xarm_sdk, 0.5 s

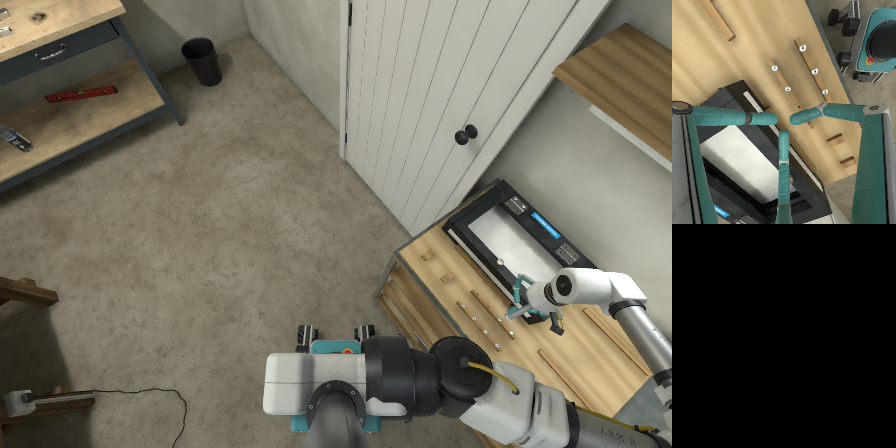R 204 -540 944, 0 1 -100, 46 89 1, 18, tips 0 -15 167, 13 8 167, -13 8 168. Base. Camera 34 -11 1949, 40 1 -92, 1 -100 -1
arm.set_servo_cartesian([203.7, -539.7, 944.2, 179.6, 0.1, 152.6])
arm.set_gripper_position(86)
arm.move_thumb(0.0, -15.4, 167.4)
arm.move_index(12.9, 8.0, 167.2)
arm.move_middle(-13.1, 7.7, 167.8)
base.move(0.0, 0.0, 0.0)

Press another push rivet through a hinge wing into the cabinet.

arm.set_servo_cartesian([180.6, -532.0, 847.6, 179.6, 0.1, 155.6])
arm.set_gripper_position(85)
arm.move_thumb(0.0, -14.7, 166.6)
arm.move_index(12.6, 8.0, 166.4)
arm.move_middle(-13.0, 7.7, 167.9)
base.move(0.0, -0.2, 0.0)
